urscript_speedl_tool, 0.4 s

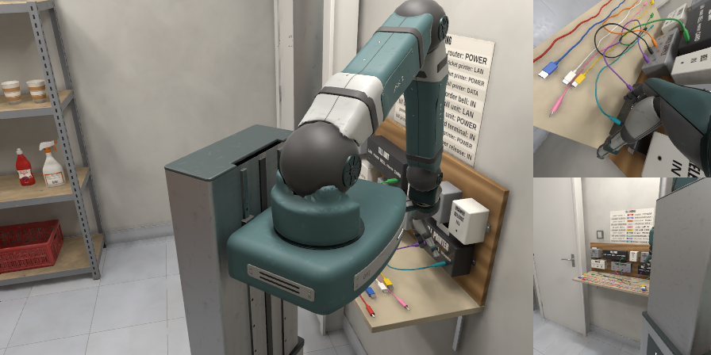R 395 651 953, 29 90 -33, 3 34 94, 71, tips 15 -12 123, 15 105 124, 6 44 74. Base. Camera 1664, -1 41 91, 100 3 0

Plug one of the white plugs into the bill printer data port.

speedl(in_tool([0.018, -0.004, -0.003, -0.07, 0.15, 0.31]), a=5)
rq_move(121)
set_thumb([0.000, 0.042, 0.001])
set_index([-0.003, -0.027, 0.002])
set_middle([0.000, 0.000, 0.000])
set_base([0.000, 0.000, 0.000])
